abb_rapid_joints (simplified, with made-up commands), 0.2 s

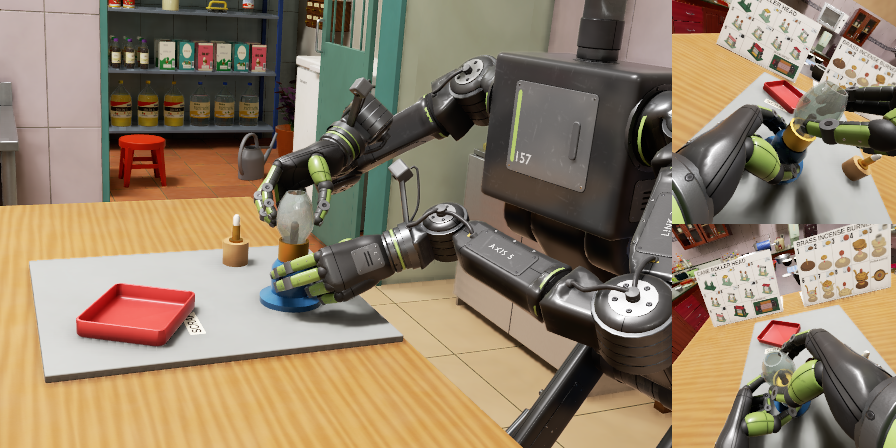R joints 41 43 -42 135 -156 82 -70, 477 -101 136, 37 66 -65, 87 -50 -1, 47, tips 15 16 124, 24 78 125, 6 78 125, -10 40 61, -21 39 55. L joints 53 24 -81 115 -3 -63 139, 477 -88 54, 30 -81 -50, -94 -34 0, 53, tips 15 -14 124, 24 -82 125, 6 -81 125, -10 -40 59, -21 -39 53. Torso joints 371. Base. Camera 1033 852 459, -52 -80 -29, -85 53 7
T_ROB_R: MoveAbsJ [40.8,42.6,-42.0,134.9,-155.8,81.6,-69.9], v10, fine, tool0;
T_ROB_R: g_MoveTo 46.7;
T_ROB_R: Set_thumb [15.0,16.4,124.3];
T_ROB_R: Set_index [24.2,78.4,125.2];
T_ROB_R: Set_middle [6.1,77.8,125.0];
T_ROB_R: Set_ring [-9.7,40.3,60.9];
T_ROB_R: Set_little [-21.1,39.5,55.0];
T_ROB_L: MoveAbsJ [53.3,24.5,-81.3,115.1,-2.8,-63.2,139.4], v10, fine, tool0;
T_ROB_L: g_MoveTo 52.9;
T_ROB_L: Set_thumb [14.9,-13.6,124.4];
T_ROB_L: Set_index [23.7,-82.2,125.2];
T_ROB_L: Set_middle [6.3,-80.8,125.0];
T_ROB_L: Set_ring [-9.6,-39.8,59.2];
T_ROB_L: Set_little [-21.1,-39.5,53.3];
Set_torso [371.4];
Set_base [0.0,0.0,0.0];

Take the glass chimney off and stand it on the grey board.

T_ROB_R: MoveAbsJ [40.8,42.6,-42.0,134.9,-155.7,81.6,-70.0], v10, fine, tool0;
T_ROB_R: g_MoveTo 31.9;
T_ROB_R: Set_thumb [17.0,42.3,118.3];
T_ROB_R: Set_index [22.8,64.8,123.2];
T_ROB_R: Set_middle [6.0,64.2,121.2];
T_ROB_R: Set_ring [-9.7,41.2,57.4];
T_ROB_R: Set_little [-21.2,40.5,52.7];
T_ROB_L: MoveAbsJ [53.3,24.4,-81.3,115.2,-2.9,-63.4,139.5], v10, fine, tool0;
T_ROB_L: g_MoveTo 38.5;
T_ROB_L: Set_thumb [17.1,-38.7,119.8];
T_ROB_L: Set_index [22.7,-67.9,123.3];
T_ROB_L: Set_middle [6.2,-66.7,122.0];
T_ROB_L: Set_ring [-9.7,-40.0,58.4];
T_ROB_L: Set_little [-21.0,-40.3,51.7];
Set_base [-0.1,0.0,0.0];
